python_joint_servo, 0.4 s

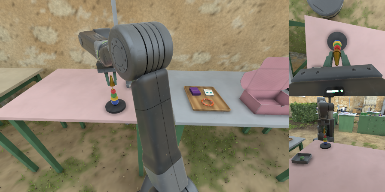R joints -60 29 60 0 92 -156, 379 423 169, -1 0 -100, -59 81 0, 25. Torso joints 273. Base. Camera -89 36 510, 74 31 -59, 39 -92 0
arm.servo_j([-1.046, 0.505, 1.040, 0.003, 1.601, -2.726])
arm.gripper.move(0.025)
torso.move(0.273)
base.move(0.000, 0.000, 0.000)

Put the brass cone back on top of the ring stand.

arm.servo_j([-1.050, 0.505, 1.058, 0.004, 1.583, -2.751])
arm.gripper.move(0.014)
